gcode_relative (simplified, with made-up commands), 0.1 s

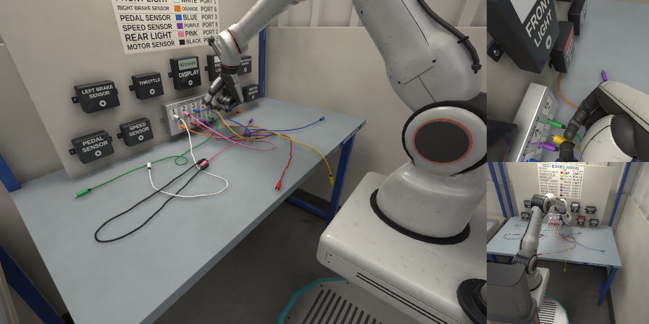R 813 -124 106, 48 46 -74, 0 -85 -53, 0, tips 25 52 155, 26 77 157, 9 65 88, -14 62 79, -31 60 71. Base. Camera 85 503 422, 57 -64 -52, -76 -65 -2

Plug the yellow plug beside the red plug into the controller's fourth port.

G91 G1 X4.7 Y0.1 Z-0.4 A0.4 B1.5 C1.0 S0.1
